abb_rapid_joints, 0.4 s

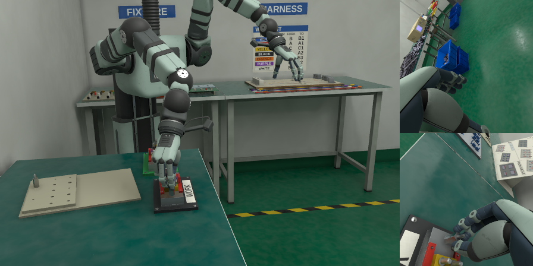R joints 114 9 9 66 41 -15 26, 639 -365 62, -1 -1 -100, 54 -84 1, 6, tips 10 28 105, 21 48 106, 5 44 104, -8 34 48. L joints 157 -15 -38 121 -40 -6 -5, 482 290 235, 0 0 -100, -100 0 0, 81, tips 13 10 103, 18 -89 104, 3 -89 105, -11 -90 102. Torso joints 687. Base. Camera 1299 -836 416, -73 63 -27, 66 75 -3
T_ROB_R: MoveAbsJ [113.6,9.2,8.6,65.6,40.9,-15.1,26.5], vmax, fine, tool0;
T_ROB_R: g_MoveTo 5.7;
T_ROB_R: Set_thumb [10.1,27.7,104.6];
T_ROB_R: Set_index [20.7,48.3,106.4];
T_ROB_R: Set_middle [4.8,43.8,104.3];
T_ROB_R: Set_ring [-8.0,33.9,48.4];
T_ROB_L: MoveAbsJ [157.1,-14.6,-38.5,120.8,-39.9,-6.2,-5.3], vmax, fine, tool0;
T_ROB_L: g_MoveTo 80.6;
T_ROB_L: Set_thumb [12.6,10.3,103.3];
T_ROB_L: Set_index [17.7,-89.0,104.3];
T_ROB_L: Set_middle [3.4,-89.5,105.3];
T_ROB_L: Set_ring [-10.5,-90.1,102.1];
Set_torso [686.9];
Set_base [0.0,0.0,0.0];

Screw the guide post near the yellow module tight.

T_ROB_R: MoveAbsJ [122.5,23.1,-0.3,75.7,0.0,-9.7,-20.1], vmax, fine, tool0;
T_ROB_R: g_MoveTo 13.4;
T_ROB_R: Set_thumb [11.4,24.5,104.2];
T_ROB_R: Set_index [19.9,53.4,105.0];
T_ROB_R: Set_middle [4.8,51.1,104.5];
T_ROB_R: Set_ring [-8.0,33.8,51.7];
T_ROB_L: MoveAbsJ [156.9,-14.6,-38.4,120.6,-39.9,-6.2,-5.2], vmax, fine, tool0;
Set_base [0.1,0.0,0.0];
